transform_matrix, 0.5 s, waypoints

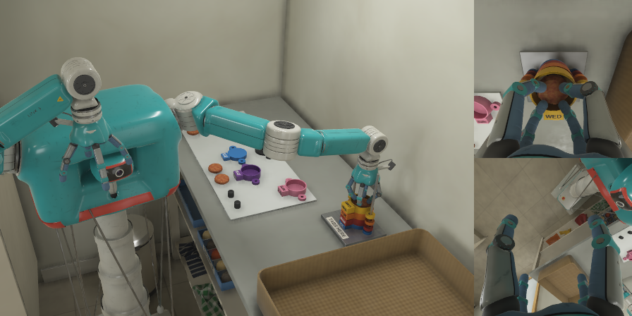R 346 -78 1313, 0 0 -100, 0 100 0, 126, tips 0 -73 123, 72 0 123, 0 72 123, -72 0 123. L 374 705 972, -1 0 -100, 80 59 -1, 29, tips 0 22 121, 23 0 122, 0 -21 121, -22 0 122. Base. Camera 1299 -241 1925, -74 40 -54, 47 88 0
right matrix: -1.000 0.001 -0.002 0.346 0.001 1.000 0.000 -0.078 0.002 0.000 -1.000 1.313; gripper: 0.126; thumb: 0.000 -0.073 0.123; index: 0.072 0.000 0.123; middle: 0.000 0.072 0.123; ring: -0.072 0.000 0.123
left matrix: -0.595 0.804 -0.005 0.374 0.804 0.595 -0.002 0.705 0.001 -0.006 -1.000 0.972; gripper: 0.029; thumb: 0.000 0.022 0.121; index: 0.023 0.000 0.122; middle: 0.000 -0.021 0.121; ring: -0.022 0.000 0.122
base: 0.000 0.000 0.000

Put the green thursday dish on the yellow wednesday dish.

right matrix: -1.000 -0.001 -0.001 0.346 -0.001 1.000 0.000 -0.078 0.001 0.000 -1.000 1.313
left matrix: -0.594 0.804 -0.005 0.375 0.804 0.594 -0.002 0.705 0.002 -0.006 -1.000 0.979; gripper: 0.052; thumb: 0.000 0.033 0.123; index: 0.032 0.000 0.123; middle: 0.000 -0.033 0.123; ring: -0.033 0.000 0.123
